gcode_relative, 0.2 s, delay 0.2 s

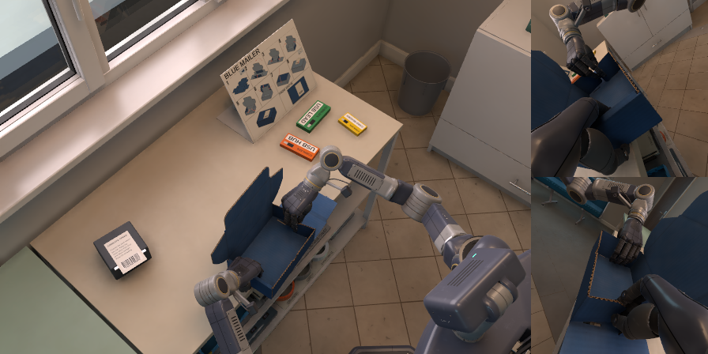R 559 -83 37, -7 22 -97, 13 97 21, 0, tips 16 45 123, 25 55 127, 5 45 122, -10 43 56, -22 42 51. L 532 134 15, 2 -12 -99, -13 98 -12, 17, tips 15 -33 122, 21 -65 125, 4 -65 125, -13 -65 122, -28 -66 109. Base. Camera 85 558 1458, 38 -41 -83, -72 -69 1

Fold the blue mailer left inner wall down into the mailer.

T2 G91 G1 X0.0 Y0.0 Z0.0 A0.0 B0.0 C0.0 S26.7
T2 M100 (thumb) 0.3 2.5 1.2
T2 M100 (index) 0.0 1.2 0.2
